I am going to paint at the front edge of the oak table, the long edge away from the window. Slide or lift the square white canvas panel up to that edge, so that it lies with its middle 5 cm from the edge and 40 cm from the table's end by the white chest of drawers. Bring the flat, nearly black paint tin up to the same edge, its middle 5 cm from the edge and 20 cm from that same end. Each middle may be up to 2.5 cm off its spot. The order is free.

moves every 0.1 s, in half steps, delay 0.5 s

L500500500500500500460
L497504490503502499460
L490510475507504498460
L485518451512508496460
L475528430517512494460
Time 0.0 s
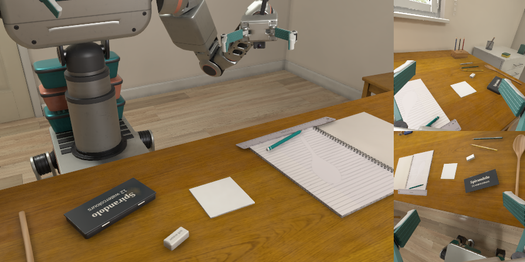C528 R424535422565573478438534429144e316534414 L538556471483507402402507518144e518603594

L469536413523516490460
L464544398528520489461
L461548391532522489500e606452397
L460554388532522489500e593452381
L460558388533522487500e577452373
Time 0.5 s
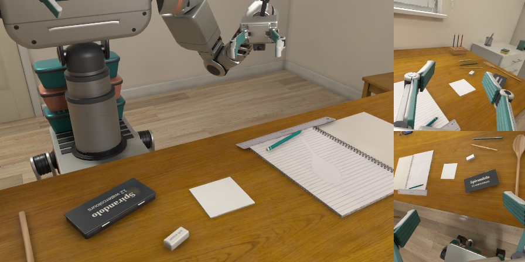C528 R424535422565573478438534429144e316534414 L536558466480512403402507521081e522602592

L459562390533522487500e559454369
L460564392533522487500e542456364
L459570394533520487500
L460576399532520489500
L462580404532522489500
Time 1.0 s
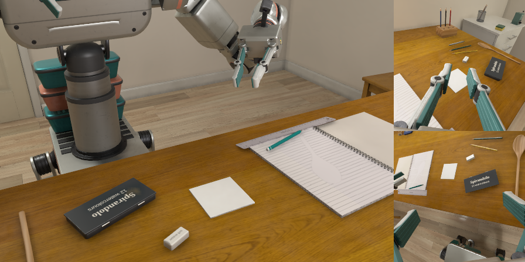C528 R424535422564573478438534429144e316534414 L528568443468533412407508537031e543594574

L466584416530520488500
L471584431528518489500
L477580448521514491500
L482572463513510494500
L488560476e477512472
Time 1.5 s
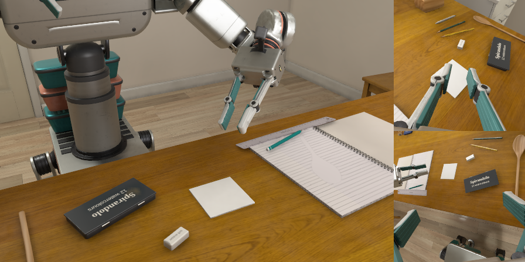C528 R424535422564573478438534429144e316534414 L521581422459554426414506551031e551585545

L491546486503502499500
L494530493
L497516497
hold
hold
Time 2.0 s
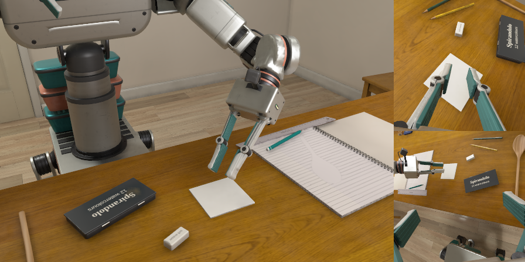C528 R424535422564573478438534429144e316534414 L515599408455569443422500562031e549579525

hold
L500502500
L501510503
L501516503
L501516503
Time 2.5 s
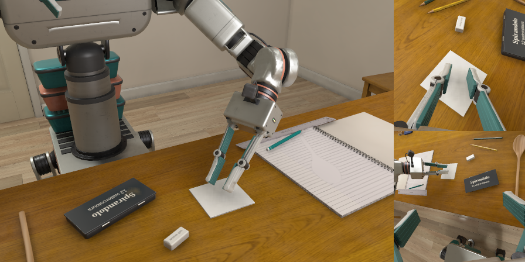C528 R424535422565573478438534429144e316534414 L514605406455570445422500563031e546582523

L502512501
L500510500
L499508504
L491508512
L484508526501500498500
L470508544
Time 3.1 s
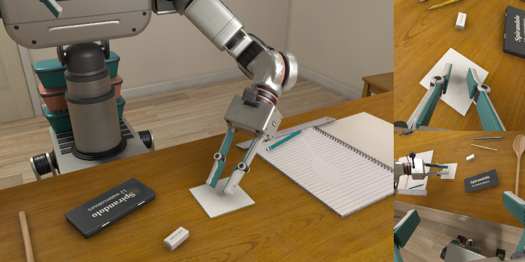C528 R424535422565573478438534429144e316535414 L514608406455570445422500563031e546583524

L459508561503500499500
L446510578503500499500
L438510590505500498500
L430510597
L430508599507502498500
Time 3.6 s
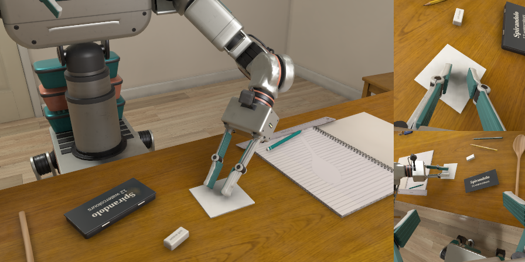C528 R424535422565573478438534429144e316534414 L513609408455570445422500563031e546584526

L433508596507502498500
L438508588507502498500
L447508576
L457506563505502498500
L466506549
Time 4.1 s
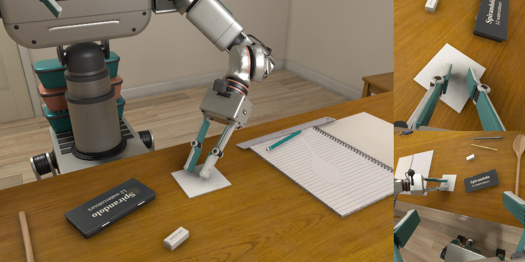C528 R424535422565573478438534429144e316535414 L501610426457571445422501562030e548587539

L473506537
hold
L491506512
hold
hold
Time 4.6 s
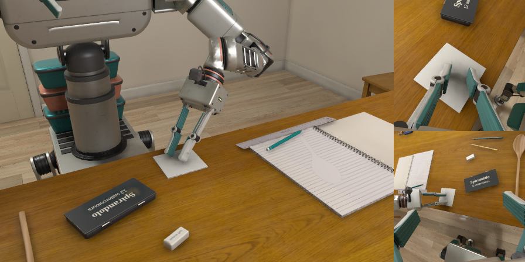C528 R424535422565573478438534429144e316535414 L489609442458573447422501563030e549589550

L497504501
L496490499
L495474492
L486458471500502500500
L473454449499504502500
L459458422499508502500
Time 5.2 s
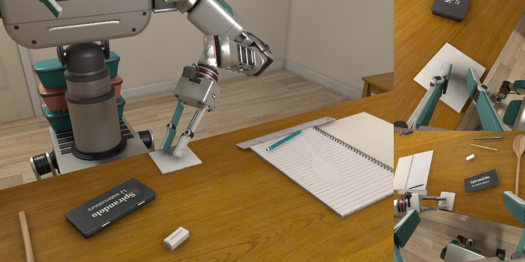C528 R424535422565573478438534429144e316535414 L487609446458574447422501563030e549589552

L449466405499510504500
L445474393497512503500e452498385
L442484390497512503500
L442490390495512502500
L444496390494512504500
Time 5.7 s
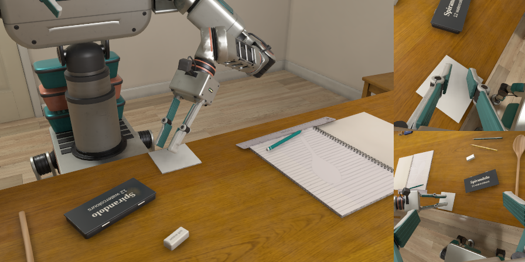C528 R424535422565573478438534429144e316534414 L483603440457574448423500564031e549587545

L446502400494510504500
L453508411495508502500
L460514425497506501500
L468518438497504501500
L479522455497502501500
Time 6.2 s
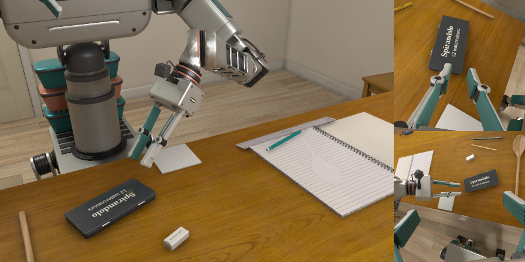C528 R424535422564573478438534429144e316534414 L473599420451572451429499570031e540586520

L487524473
L494516487
hold
hold
L500502500
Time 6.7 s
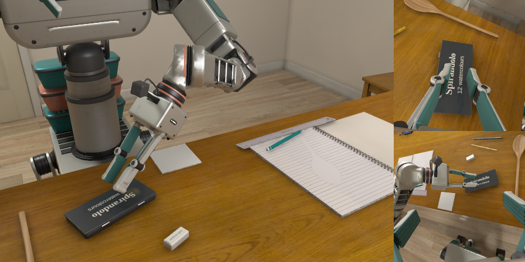C528 R424535422564573478438534429144e316534414 L462601400446570453434499575031e529583504

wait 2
L500510500
L499518497e490512505
L499526497
L497524501
L494516510500504500500
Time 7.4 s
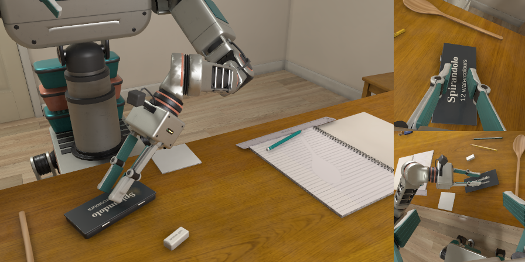C528 R424535422565573478438534429144e316534414 L461603397446569452434500575031e526583503

L485512522501508498500
L472512539503514499500
L461512556505518498500
L449512572505524498500
L441512582505528498500
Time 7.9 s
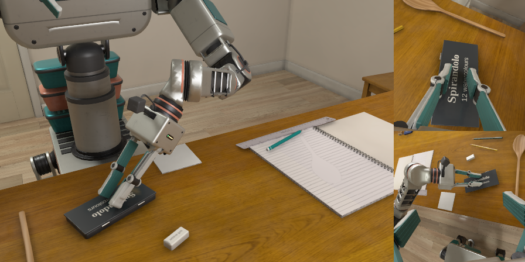C528 R424535422565573478438534429144e316534414 L461606397446569452434500575030e525585503

L442512583505530498500e503510514
L444512579505528498500
L449510570507526498500
L457510561506522500500
L467510547504518500500
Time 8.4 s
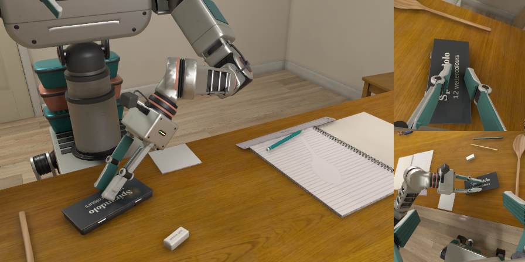C528 R425536422565573478438534429144e316535414 L457606403443569456440502580030e527586506

L475510537504512500500
L484504526504508500500
L490496515
hold
hold
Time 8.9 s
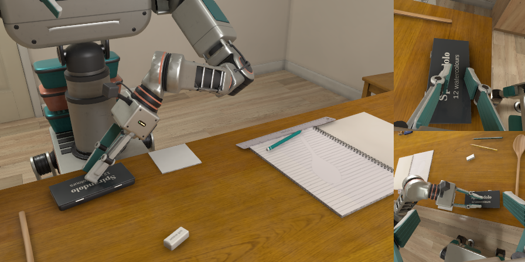C528 R424535422565573478438534429144e316535414 L445606419437571469458502591030e527587508

L500496500
hold
hold
hold
L502486501500500500540
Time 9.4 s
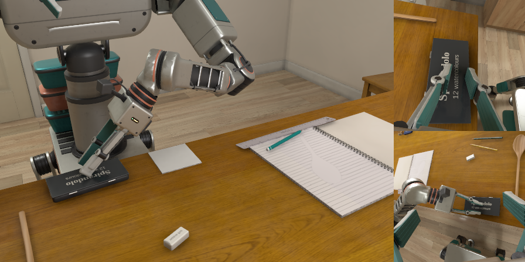C528 R424535422565573478438534429144e316535414 L441606424435571474463500593030e528587508

L504468501500500500540
L507444503500500500540
L513430505500500500540
L522418509500500500540e522466483
L530416512500500500540e525464486
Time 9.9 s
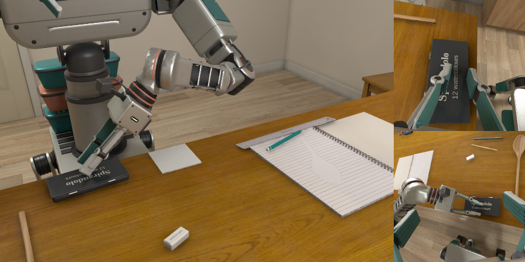C528 R424535422565573478438534429144e316534414 L441606424435571474463500593031e528586507

L534422513500500500540e527466491
L534434513500500500530
L529448513
L524462509
L515476506
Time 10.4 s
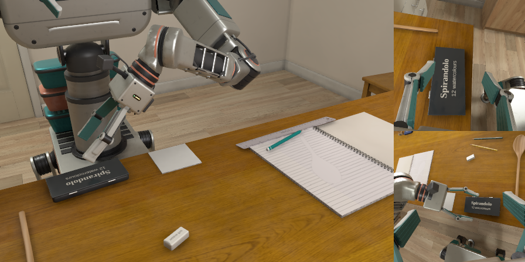C528 R424535422565573478438534429144e316534414 L444592425435571474463500593102e531581504

hold
hold
hold
hold
hold
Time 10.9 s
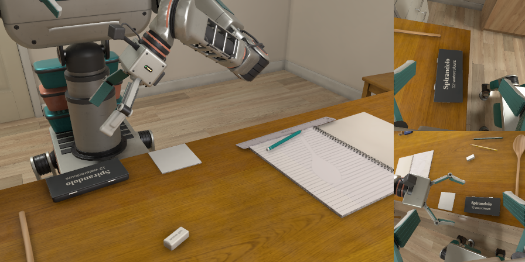C528 R424535422565573478438534429144e316534414 L450580428435571473462500593143e537575504

hold
hold
hold
hold
hold
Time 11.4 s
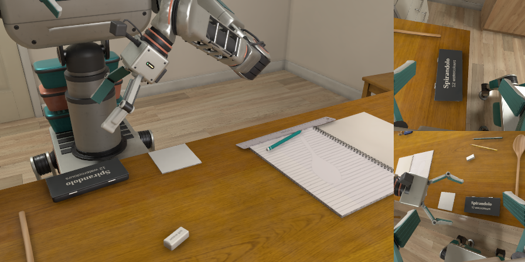C528 R424535422565573478438534429144e316534414 L451579428435571474463500593143e537574503

hold
hold
hold
hold
hold
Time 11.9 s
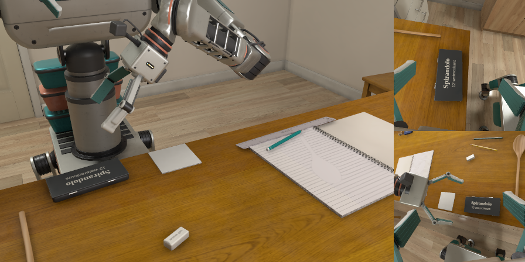C528 R424535422565573478438534429144e316534414 L451579428435571474463500593143e537574503

done
